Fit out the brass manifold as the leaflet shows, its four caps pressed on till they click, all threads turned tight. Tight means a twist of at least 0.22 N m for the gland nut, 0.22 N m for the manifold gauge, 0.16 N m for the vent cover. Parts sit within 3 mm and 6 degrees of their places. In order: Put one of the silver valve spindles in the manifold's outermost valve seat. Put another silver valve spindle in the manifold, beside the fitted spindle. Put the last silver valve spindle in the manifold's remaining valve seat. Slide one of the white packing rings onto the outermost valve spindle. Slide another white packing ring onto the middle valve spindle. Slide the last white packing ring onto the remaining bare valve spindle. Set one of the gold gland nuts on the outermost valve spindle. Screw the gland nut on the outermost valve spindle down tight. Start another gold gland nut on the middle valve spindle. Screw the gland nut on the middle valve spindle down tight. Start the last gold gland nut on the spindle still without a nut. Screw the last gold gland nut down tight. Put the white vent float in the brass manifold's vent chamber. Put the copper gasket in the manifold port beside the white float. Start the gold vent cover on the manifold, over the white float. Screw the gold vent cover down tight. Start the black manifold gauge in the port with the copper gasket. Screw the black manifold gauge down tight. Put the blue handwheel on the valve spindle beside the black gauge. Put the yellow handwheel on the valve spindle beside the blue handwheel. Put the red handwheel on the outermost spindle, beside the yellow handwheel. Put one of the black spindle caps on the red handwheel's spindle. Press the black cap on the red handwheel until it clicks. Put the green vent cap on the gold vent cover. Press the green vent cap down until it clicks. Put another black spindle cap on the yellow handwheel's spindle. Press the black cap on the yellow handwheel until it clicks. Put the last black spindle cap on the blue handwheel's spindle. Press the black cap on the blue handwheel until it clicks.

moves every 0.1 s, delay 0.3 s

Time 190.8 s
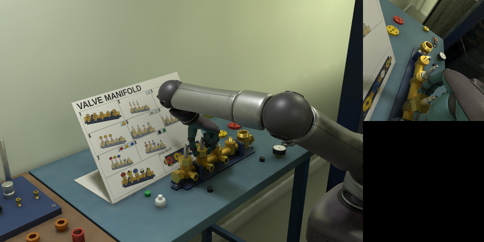C522 R516631522499600501593500537028t514524624i524566625m506568625r490543556l478542551e551572443

hold
hold
hold
R502498500500498500500t501516496i499492498m500490496
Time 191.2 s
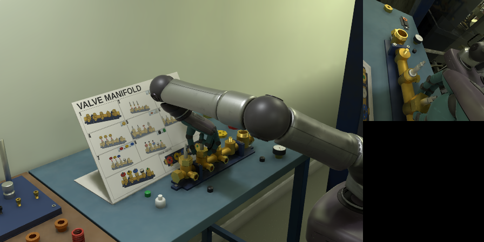C522 R516631522500600500600500504028t515524624i524566625m506568625r490543556l478542551e547576451

R502498500500495500500t500506499i499497500m500496499
R502498500500487500500t500499500i500501500m500501500
R502498500500477500500t500497500i500503500m500503500e508495482
R501498500500461500500t500496500i500505500m500505500
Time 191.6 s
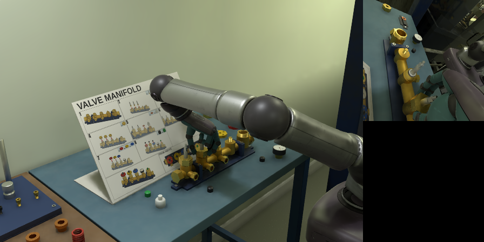C522 R516631521500600500600500506029t515523624i524567626m507568626r490543556l478542551e547576451

R501498501500447500500t500492500i500510500m500510500r500498504l500499501
R501499500500437500500t500495500i499510499m500507499r500499503l501498505
R501499500501434500500t500498500i500505499r500497504l500499504
R501500500501433500500i499500500r500499505l500499503
